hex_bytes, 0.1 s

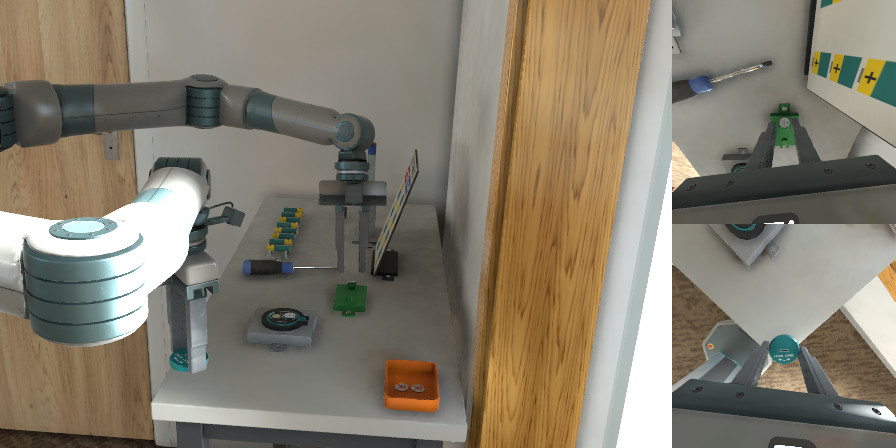R -201 554 942, 0 100 0, 55 0 -83, 55. L 46 571 1314, 2 95 -31, 100 0 6, 30. Base. Camera 623, 1 35 94, 100 -3 0

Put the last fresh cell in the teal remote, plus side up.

800800800800800800A5F81C80885B800800800C4D800800800
